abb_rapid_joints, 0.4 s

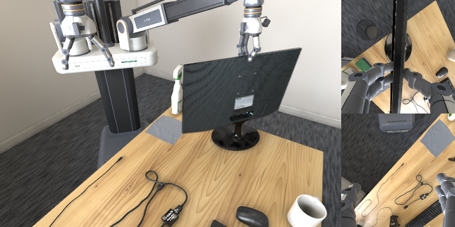R joints -17 113 204 0 -113 -73, 601 -3 435, 0 0 -100, 0 100 0, 126, tips 0 -75 146, 12 74 147, -12 74 147. L joints 38 108 265 0 -101 149, 584 596 398, 8 7 -99, 99 13 9, 10, tips 0 15 144, 12 -12 146, -12 -12 146. Torso joints 676. Camera 1268 141 680, -79 16 -59, 20 98 -1
T_ROB_R: MoveAbsJ [-16.8,113.1,203.7,0.0,-113.2,-73.2], vmax, fine, tool0;
T_ROB_R: g_MoveTo 126.1;
T_ROB_R: Set_thumb [0.0,-74.9,145.6];
T_ROB_R: Set_index [11.5,73.6,146.8];
T_ROB_R: Set_middle [-11.5,73.6,146.8];
T_ROB_L: MoveAbsJ [38.5,107.6,265.4,-0.2,-101.2,149.1], vmax, fine, tool0;
T_ROB_L: g_MoveTo 9.7;
T_ROB_L: Set_thumb [0.0,14.5,144.3];
T_ROB_L: Set_index [11.5,-12.2,146.2];
T_ROB_L: Set_middle [-11.5,-12.3,146.3];
Set_torso [675.9];

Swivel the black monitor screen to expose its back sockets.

T_ROB_R: MoveAbsJ [-16.8,113.1,202.5,0.0,-113.1,-73.2], vmax, fine, tool0;
T_ROB_L: MoveAbsJ [38.2,108.2,265.6,-0.4,-101.4,138.2], vmax, fine, tool0;
T_ROB_L: g_MoveTo 0.0;
T_ROB_L: Set_thumb [0.0,-19.9,122.6];
T_ROB_L: Set_index [11.5,16.3,130.6];
T_ROB_L: Set_middle [-11.5,16.2,130.7];
